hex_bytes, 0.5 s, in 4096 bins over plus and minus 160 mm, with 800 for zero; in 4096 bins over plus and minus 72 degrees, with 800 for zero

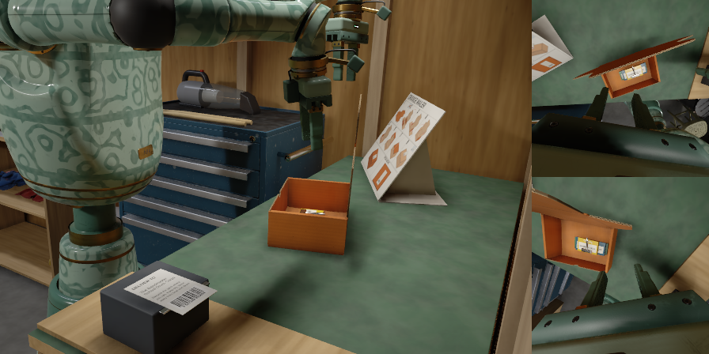R 92 188 871, 12 99 13, 21 10 -97, 48. L 184 90 1107, 1 99 -10, -69 -7 -72, 41. Base. Camera 450, 1 29 96, 100 -3 0

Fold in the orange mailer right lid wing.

95B91A8288D68AE4BC90487F74180078A860AE69FE800800800
